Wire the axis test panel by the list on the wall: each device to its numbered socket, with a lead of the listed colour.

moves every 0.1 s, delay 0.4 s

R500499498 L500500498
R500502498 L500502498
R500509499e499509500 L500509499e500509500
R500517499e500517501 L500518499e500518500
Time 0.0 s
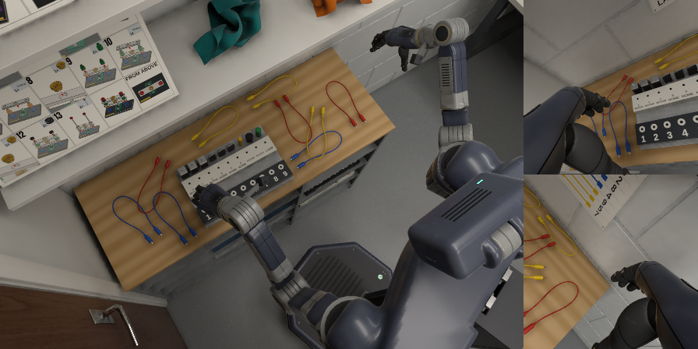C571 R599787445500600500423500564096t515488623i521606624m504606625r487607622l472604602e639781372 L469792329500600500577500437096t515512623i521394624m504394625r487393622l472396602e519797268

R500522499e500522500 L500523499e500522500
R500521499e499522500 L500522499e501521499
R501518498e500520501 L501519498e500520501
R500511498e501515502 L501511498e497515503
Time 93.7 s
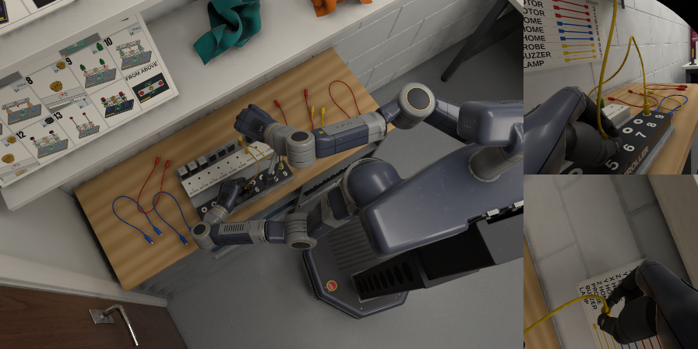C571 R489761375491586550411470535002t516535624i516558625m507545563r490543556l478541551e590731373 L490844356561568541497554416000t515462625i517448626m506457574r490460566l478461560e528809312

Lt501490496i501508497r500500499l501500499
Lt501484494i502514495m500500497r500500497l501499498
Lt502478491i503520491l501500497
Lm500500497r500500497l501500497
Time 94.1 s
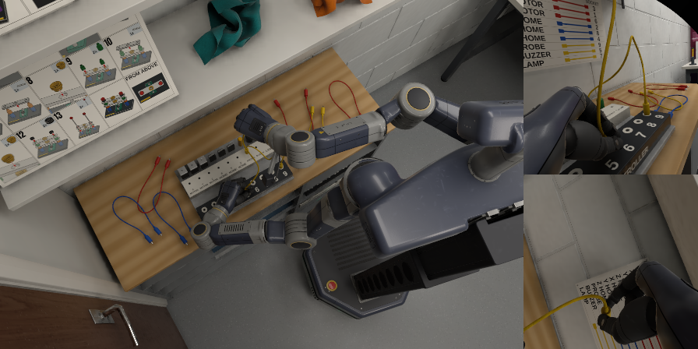C571 R489761375491586550411470535002t516535624i516558625m507545563r490543556l478541551e590731373 L490844356561568541497554416000t515462626i517451625m506457574r490460566l478461560e528809312

Li503519491m500500497r500500497l500500497
Lm500500497r500500497
Lm500500497r500500497l500500498
Lm500500497r500500497l500499498
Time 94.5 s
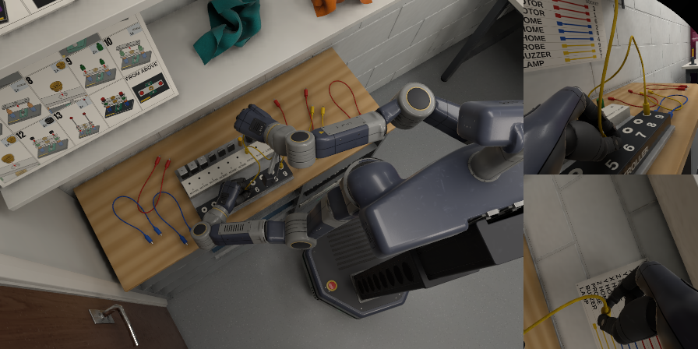C571 R489761375491586550411470535002t516535624i516558625m507545563r490543556l478541551e590731373 L490844356561568541497554416000t514460625i518451625m506456572r490460564l479461558e528809312

Lm500500497l501499498
Lm500500497r500499498l500499498
Lm500500497l500499498
Lm500499498r499499499
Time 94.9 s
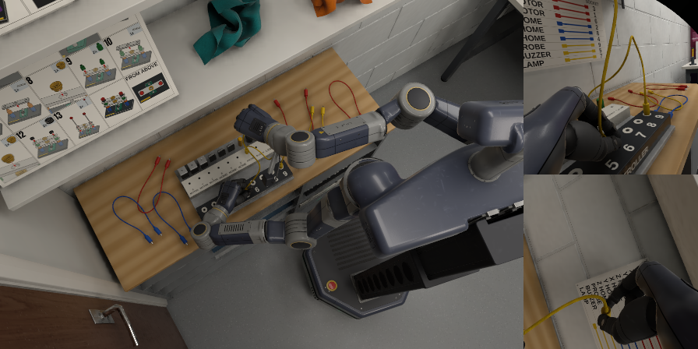C571 R489761375491586550411470535002t516535624i516558625m507545563r490543556l478541551e590731373 L490844356561568541497554416000t513460625i518452625m507456568r490460560l479461555e528809312

Lr499499499l500499499
Lm500499499
Lr500499499
Lr500498499
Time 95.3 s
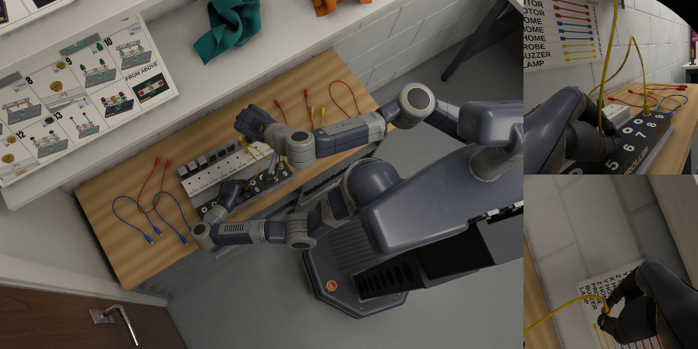C571 R489761375491586550411470535002t516535624i516558625m507545563r490543556l478541551e590731373 L490844356561568541497554416000t513460625i518452625m507456564r491459558l479460552e528809312

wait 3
Rt501517494
hold
Lt504480492i503517492
Lt503490495i501507496m500501503r500502502l500501501
Lt502504499i499491501m500501506r500501503l500501503
Lt501512499i498483501m500502509r500501506l500501505
